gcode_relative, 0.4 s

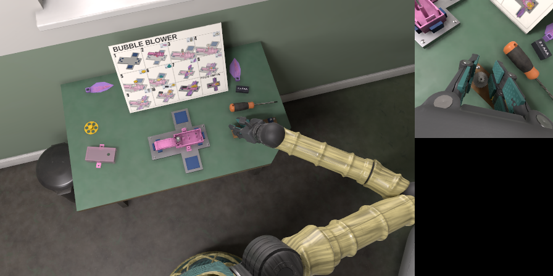R 517 -508 788, 63 7 -78, 11 -99 0, 30. Base. Camera 155 -78 2141, 28 -21 -94, -61 -79 0

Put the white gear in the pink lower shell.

G91 G1 X12.1 Y24.0 Z52.6 A0.1 B-0.1 C5.2 S24.9
